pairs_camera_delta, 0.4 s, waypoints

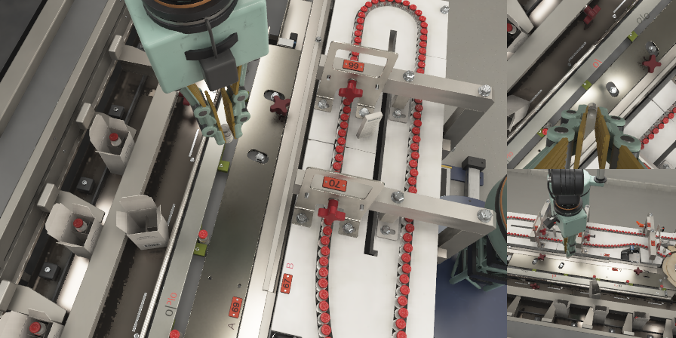R -40 -62 635, 7 41 91, 92 -38 10, 12. Camera 709, 3 -43 -90

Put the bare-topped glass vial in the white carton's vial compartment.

position x=-130 y=+96 z=-49 rotation rx=+2.3 ry=+14.2 rz=+10.0 grip=-2
